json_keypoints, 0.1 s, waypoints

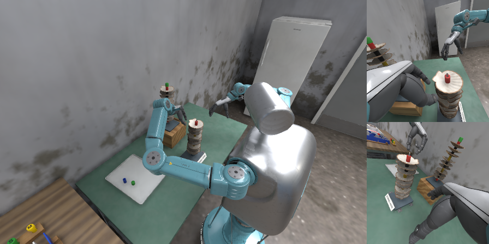R 431 -254 266, -17 25 -95, 83 55 0, 96, tips 15 -13 123, 24 106 124, 7 106 125. L 507 21 330, -39 -29 -88, -57 82 -2, 19, tips 15 -23 124, 15 -71 126, 6 -43 73. Base. Camera 5 625 930, 51 -60 -61, -74 -67 4
{"right": {"points": [451.4, -284.1, 380.8, 382.9, -285.8, 266.4, 479.4, -221.4, 266.5], "thumb": [15.0, -12.6, 122.8], "index": [23.6, 106.0, 124.1], "middle": [6.5, 106.3, 125.3]}, "left": {"points": [553.5, 55.3, 435.1, 495.7, 36.9, 329.7, 517.8, 4.9, 330.3], "thumb": [15.4, -23.1, 124.3], "index": [14.9, -70.9, 125.6], "middle": [6.5, -43.1, 73.3]}, "base": [0.0, 0.0, 0.000]}

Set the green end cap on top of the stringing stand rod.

{"right": {"points": [452.3, -282.8, 380.5, 383.4, -284.9, 266.4, 479.7, -220.1, 266.1], "thumb": [15.4, -12.3, 123.2], "index": [23.6, 106.2, 124.1], "middle": [6.5, 106.5, 125.3]}, "left": {"points": [579.0, 135.3, 389.1, 527.2, 118.5, 280.4, 550.9, 88.1, 280.7], "thumb": [15.2, -22.9, 124.3], "index": [14.7, -70.6, 125.5], "middle": [6.4, -43.5, 73.9]}, "base": [0.0, -0.2, 0.000]}
